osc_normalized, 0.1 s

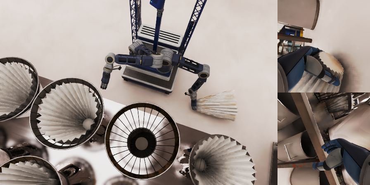R 640 -230 731, 22 -24 -94, 96 21 17, 53, tips 12 6 104, 18 72 105, 4 72 105, -10 72 102. L 337 575 60, -7 38 -92, -98 -21 -1, 81, tips 13 14 102, 17 -83 106, 3 -86 106, -10 -89 102. Camera 1039 190 1985, -32 -12 -94, -33 94 -1

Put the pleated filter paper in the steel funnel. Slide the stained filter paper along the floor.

[0.000, 0.000, 0.000, 0.000, 0.000, 0.000, -0.32, 0.000, 0.000, 0.000, 0.000, 0.000, 0.000, 0.000, 0.000, 0.000, 0.000, 0.000, 0.000, 0.060, -0.104, 0.005, 0.003, 0.001, 0.068, -0.77, 0.000, 0.000, 0.000, 0.000, 0.000, 0.000, 0.000, 0.000, 0.000, 0.000, 0.000, 0.000]
